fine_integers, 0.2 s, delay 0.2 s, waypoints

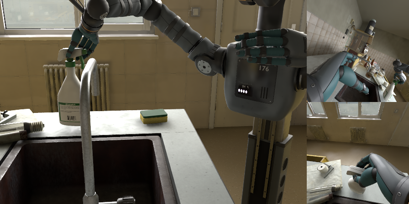R 404 -522 1176, 34 -47 -81, -81 -58 0, 18, tips 14 32 123, 20 65 126, 4 65 125, -13 59 122, -28 61 109. L 361 72 1254, 17 -95 -26, -92 -5 -39, 96, tips 15 12 123, 21 -106 124, 4 -106 125, -13 -107 122, -28 -104 102. Camera 1033 355 1370, -73 -60 -33, -64 77 1
40413,-52188,117619,24484,-12589,7896,1835,1369,3171,12336,1981,6483,12552,421,6528,12505,-1254,5884,12196,-2754,6113,10907,36123,7184,125380,13074,-16724,14314,9600,1503,1196,12310,2112,-10563,12425,395,-10616,12531,-1257,-10691,12153,-2816,-10436,10223

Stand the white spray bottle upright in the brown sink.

40276,-52122,119010,24526,-12484,7853,447,1886,5898,11184,1980,4558,11851,429,5665,12161,-1251,5846,12187,-2742,6105,10904,36101,7224,125357,13064,-16722,14333,9600,1503,1195,12310,2112,-10563,12425,395,-10616,12531,-1257,-10691,12154,-2816,-10436,10223
